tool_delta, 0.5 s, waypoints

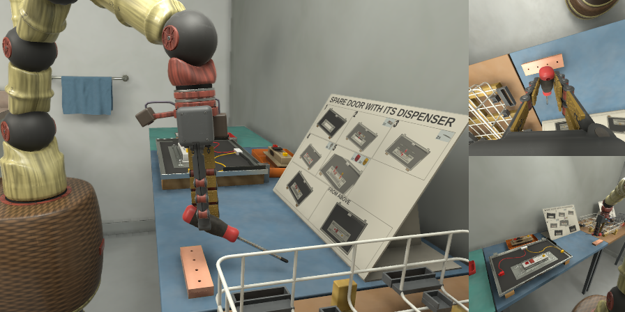R -44 239 539, 9 100 -4, -2 4 100, 31. Camera 301, 1 25 97, 100 -2 0

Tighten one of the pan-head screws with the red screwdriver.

R599461430501569474469
